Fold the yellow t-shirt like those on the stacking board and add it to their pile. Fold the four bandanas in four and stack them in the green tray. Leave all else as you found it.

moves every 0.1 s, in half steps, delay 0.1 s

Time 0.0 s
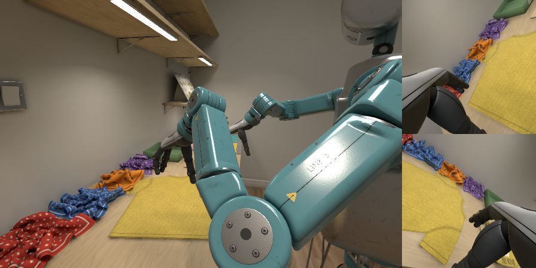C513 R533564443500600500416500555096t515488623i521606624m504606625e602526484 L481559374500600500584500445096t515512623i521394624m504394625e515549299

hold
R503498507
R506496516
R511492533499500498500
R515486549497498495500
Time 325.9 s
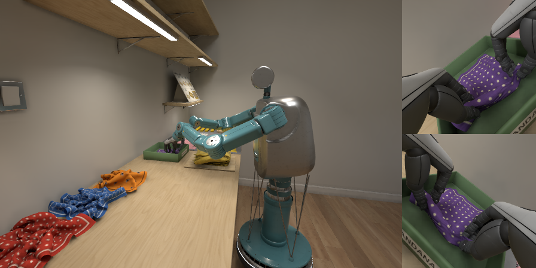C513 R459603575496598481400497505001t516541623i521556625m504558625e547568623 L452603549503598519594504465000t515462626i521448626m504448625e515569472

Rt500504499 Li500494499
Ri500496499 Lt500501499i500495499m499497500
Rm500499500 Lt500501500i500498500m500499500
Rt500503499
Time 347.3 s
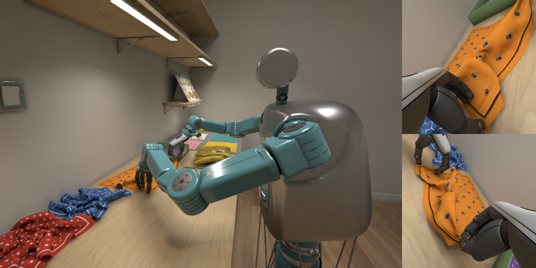C513 R465595505499600500403499477000t516543622i521556624m504557624e553562542 L438608444499600501568502426038t515478624i521426625m504424625e491567363

L503506495t501491499i500506500m500505500
L503506497i500505500m500505500
L503506497t500495500i500505500m500504500
L503506495t500495499i500505499m500504499
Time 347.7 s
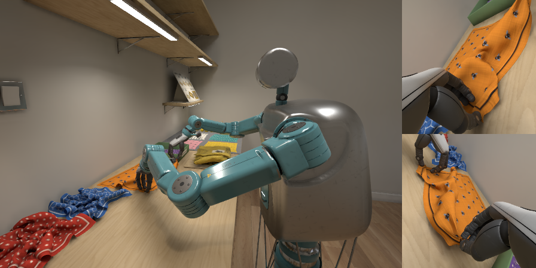C513 R465595505499600500403499477000t516543622i521556624m504557624e553562542 L439608443498600502567503426022t516468622i521434624m504430624e492568362

L503506495i500504499m500504499
L503506495t500496499i500504499m500504500
L503506497t500497500
L503506495t500497500m500502500
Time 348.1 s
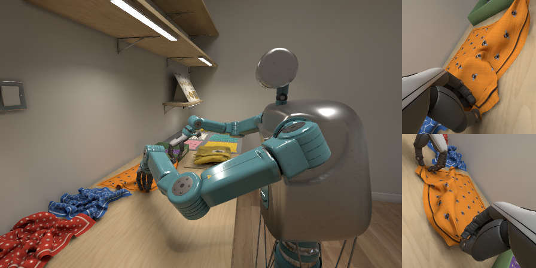C513 R465595505499600500403499477000t516543622i521556624m504557624e553562542 L439609443498600502567503426012t516463621i521439623m504434624e492568361

L503506495t500497500i500502500m500502500
L503506495t500497500i500502500m500503500
L503508495i500503500
L506508491t500498500m500503500
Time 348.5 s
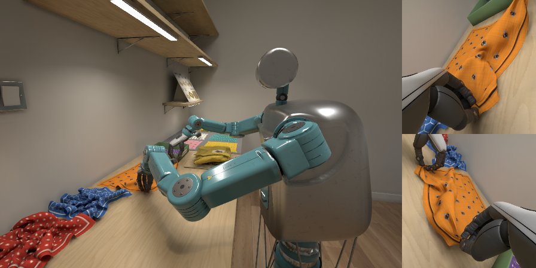C513 R465595505499600500403499477000t516543622i521556624m504557624e553562542 L440609442497600502567504426006t516460621i521441623m504437624e492569360

L509508488t500498500i500503500
L510508486t500498499m500503500
Lt500497499i500503499
Li500503499m500502500
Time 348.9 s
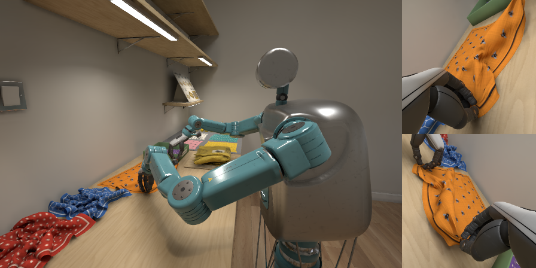C513 R465595505499600500403499477000t516543622i521556624m504557624e553562542 L441609440497600503567504426002t516458621i521442623m504440624e493570358

hold
hold
Lm500501500
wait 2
R498496500 L503502497m500501500
R496492499500502500500 L505492497
R495486497500504502500 L509478496500496500500t500497500i500503500
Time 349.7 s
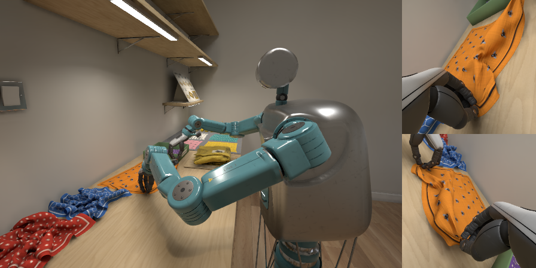C513 R465594505499600500403499477000t516543622i521556624m504557624e553562542 L442608440498600502568503426001t516458621i521443623m504441624e493570357

R493480494501504502500 L511462496500494500500i500503500m500501500
R494472492501506502500 L512450495500492500500m500501500
R492466492501506504500 L512442493500492502500t500496499i500504499m500502500
R490462489499506504500 L512440493500492502500t500495498i500505499m500502500
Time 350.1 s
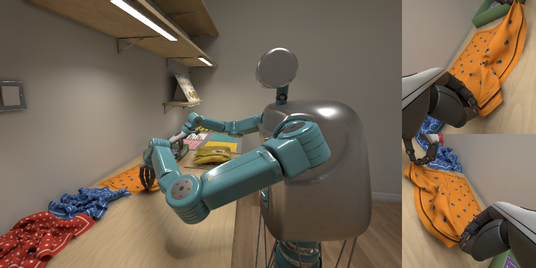C513 R464590504497600500402497480000t516543622i521556624m504557624e551561542 L444600439497600502571503429000t516458622i521444624m504442624e492568356

R491462487501506504500 L512438493500492502500m500502500
R490460483501502506500 L511438490501494504500m500502500
R492458482502498509500 L508440485502496509500t501494498i499505498
R492454480502498511500 L506442483502498509500
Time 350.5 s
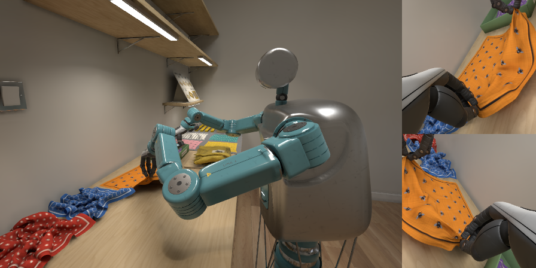C513 R461582501493600501402493483000t516543622i521556624m504557624e548559541 L446587437494600502574506433000t516458622i521444624m504444624e490564354

R492454480502498511500 L503442480502498509500
R493454478502498511500 L499442477502498509500e493474478
R493454476504496509500 L498442475502498511500e493472478
R493452476504496509500 L496444474502498509500i500506498e495474478
